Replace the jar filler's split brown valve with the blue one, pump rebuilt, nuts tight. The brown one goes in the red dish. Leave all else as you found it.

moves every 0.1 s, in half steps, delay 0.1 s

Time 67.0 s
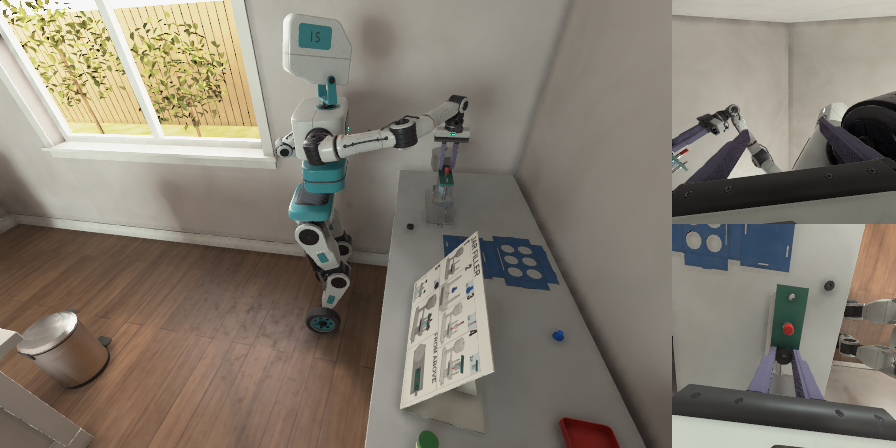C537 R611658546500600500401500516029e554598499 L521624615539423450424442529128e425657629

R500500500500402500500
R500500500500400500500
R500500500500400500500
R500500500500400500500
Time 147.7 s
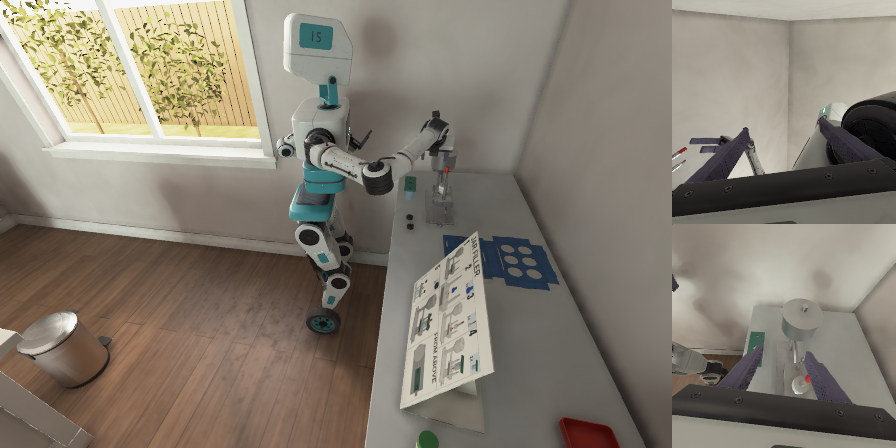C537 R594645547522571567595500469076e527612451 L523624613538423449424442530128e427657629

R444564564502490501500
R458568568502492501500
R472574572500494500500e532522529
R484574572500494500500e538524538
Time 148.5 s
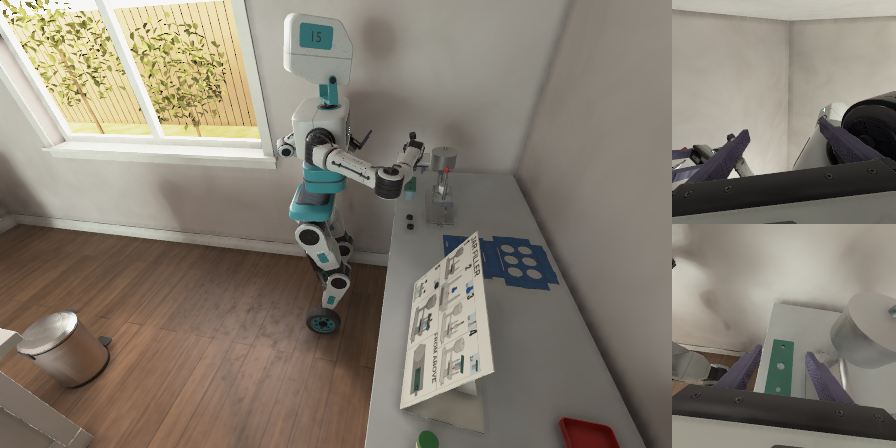C537 R582674576516571569597500477080e538623462 L523624613538423449424442531128e427657629

R505516515
R502510508
hold
hold
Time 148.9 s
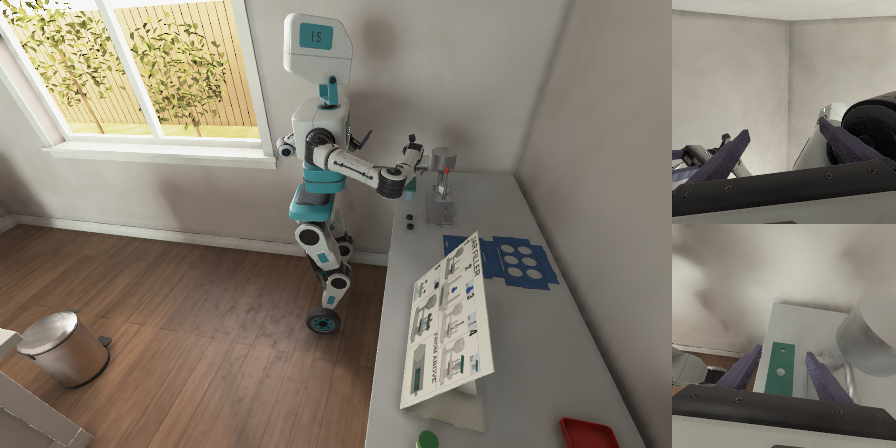C537 R583676578516571569597500477080e539624464 L523624613538423449424442530128e427657629

R500500500
hold
R500504500
R500528500
R501552498500498500500
R501562498
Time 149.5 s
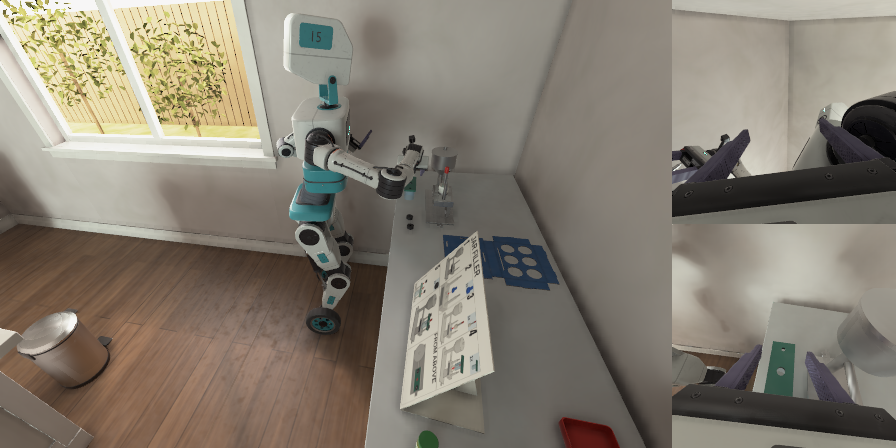C537 R583680578516571569597500477080e539628464 L523624613538423449424442530128e427657629

R500558500
R500544500
R500530500
R500520500
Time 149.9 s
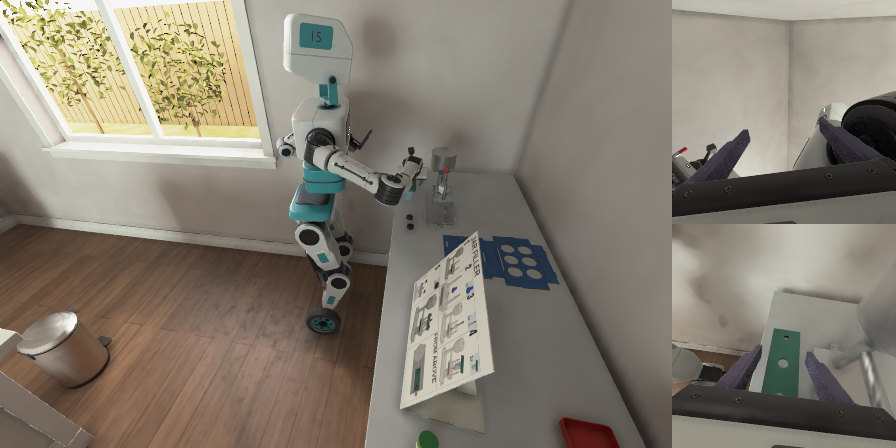C537 R583691578515571569598500478080e538632465 L523624613538423449424442530128e427657629

R500512500
R500504500
hold
R500500500500500500460
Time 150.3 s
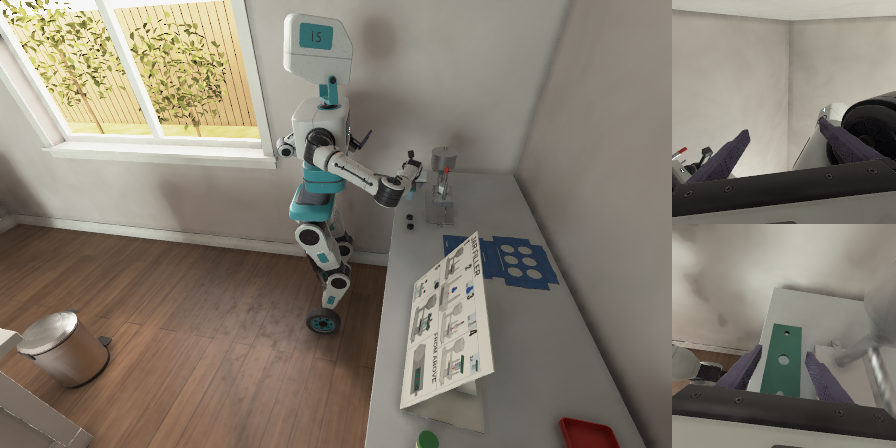C537 R583694578516571569598500478080e538634466 L523624613538423449424442530128e427657629

R500500500500500500460
R500500500500500500460
R500500500500500500460
R500500500500500500460
R500500500500500500490
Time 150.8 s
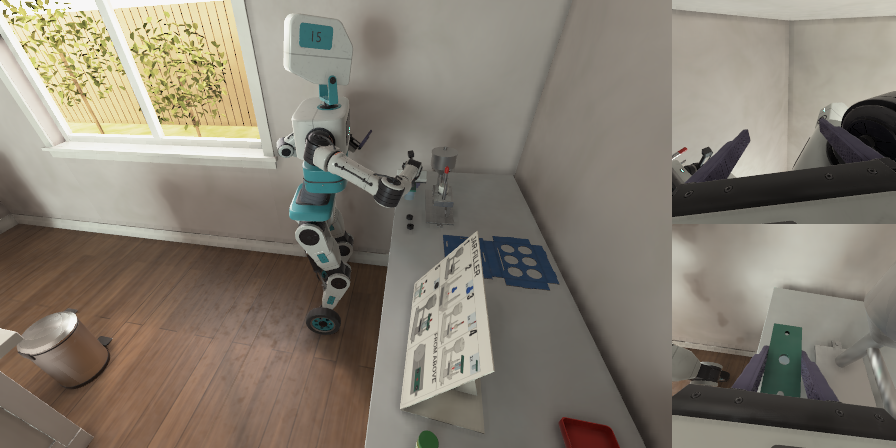C537 R583694578516570569598500478054e538634466 L523624613538423449424442530128e427657629

R500500500500500500490
R500500500500500500490
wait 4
R500470500
R500438500
R504410498e507450493
R503396495
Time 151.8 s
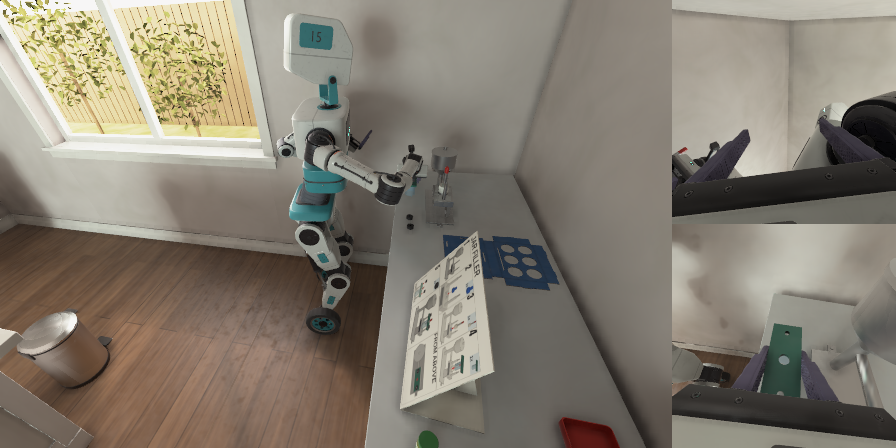C537 R583685578516571569598500478054e538631465 L523624613538423449424442530128e427657629

R507390488
R511394483
R517398476
R524400468
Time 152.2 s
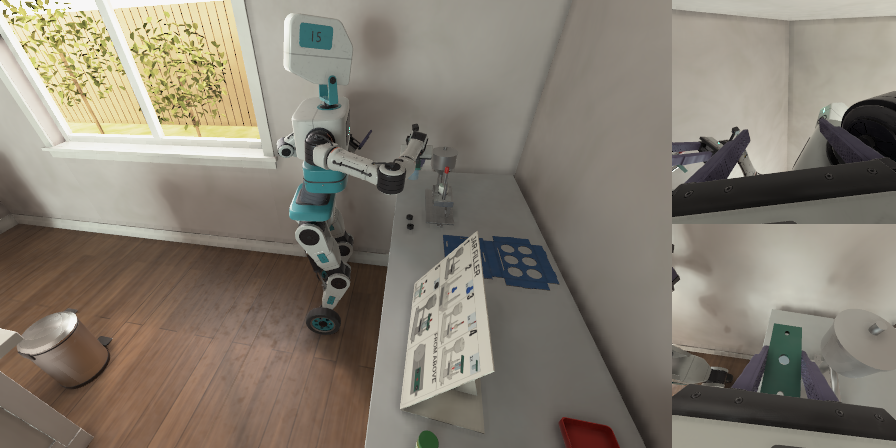C537 R586659574516571569598500478054e538617462 L523624613538423449424442531128e427657629

R531406458
R537414448
R543426437
R548436431
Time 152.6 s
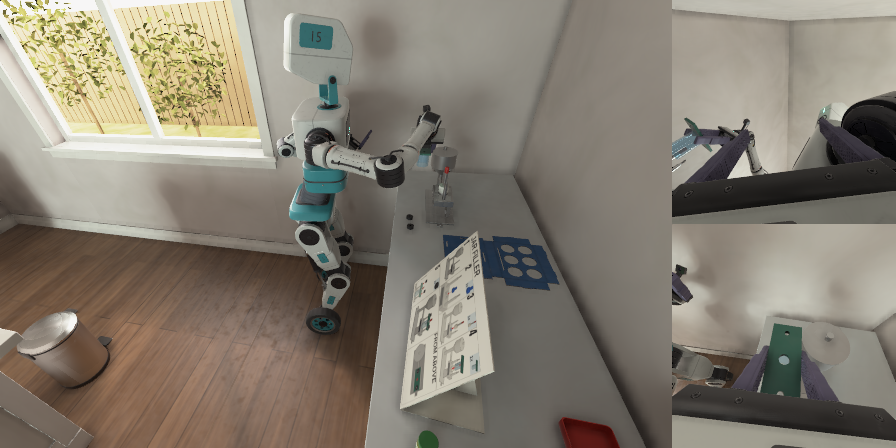C537 R592642565515571569598500478054e537612460 L523624613538423449424442530128e427657629

R551442426
R553450422
R555462419
R554480423
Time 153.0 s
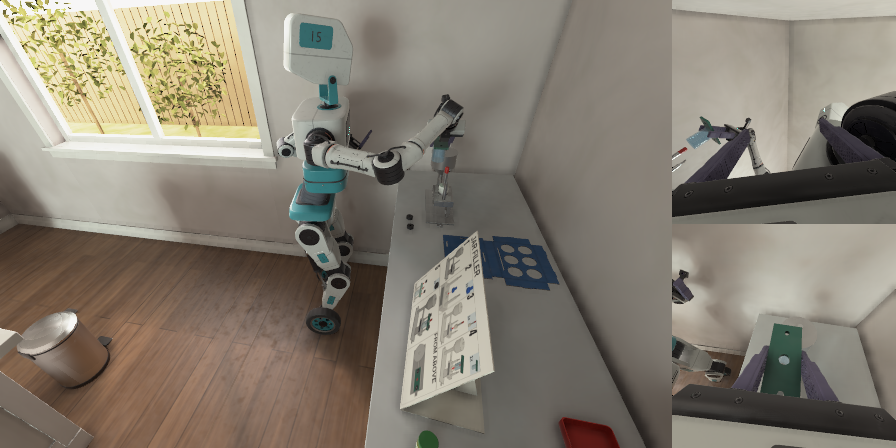C537 R605629545515570569598500478054e536608459 L523624613538423449424442530128e427657629

R535532451e496508495
R513580482
R502594497
R500580500
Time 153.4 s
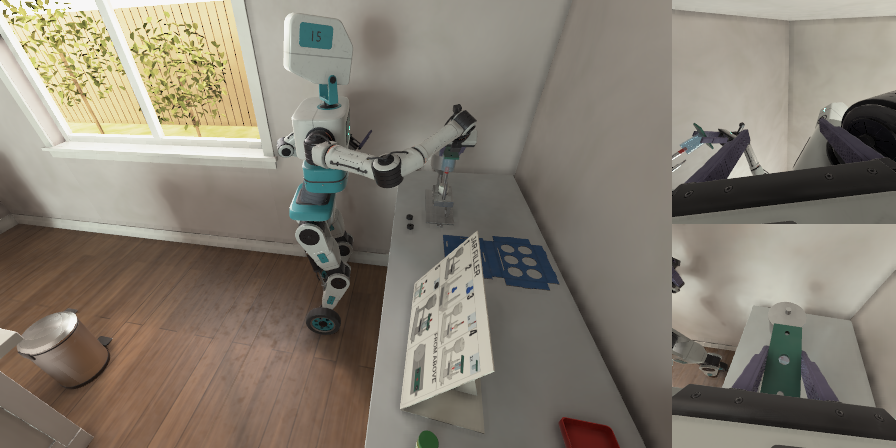C537 R610642539516570569598500478054e535613458 L523624613538423449424442530128e427657629

R499558502
R500538500
R498520499
R498512499
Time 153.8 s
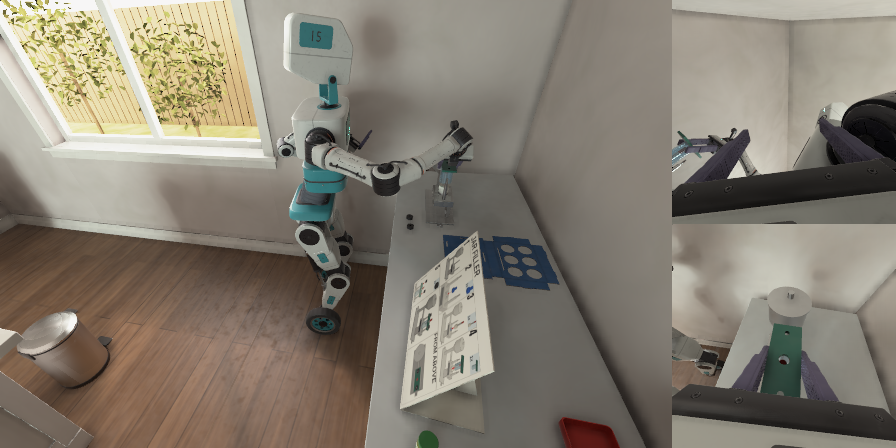C537 R610651539516571569598500478054e534617457 L523624613538423449424442530128e427657629

hold
hold
hold
R500500500
R500506500
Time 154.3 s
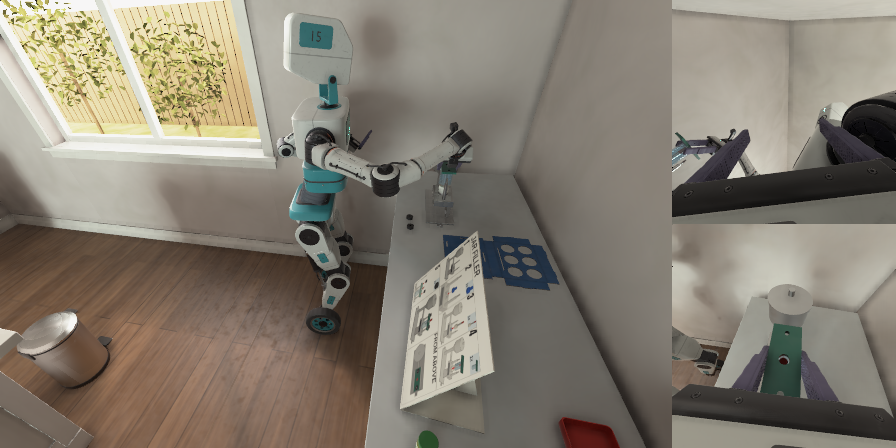C537 R610652539516571569598500478054e534618457 L523624613538423449424442530128e427657629

R500510500
R500510500
R500508500
R498510499
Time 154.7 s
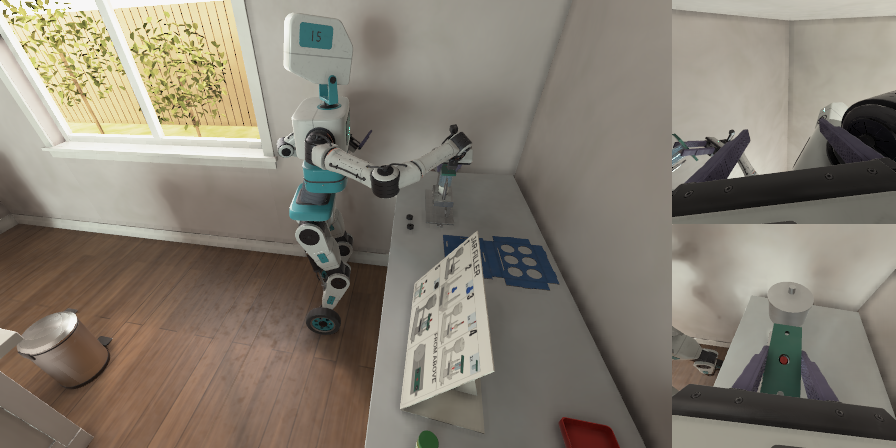C537 R610654539516571569598500478054e534619457 L523624613538423449424442530128e427657629

R498510499
R500510500
R500510500
R500510500
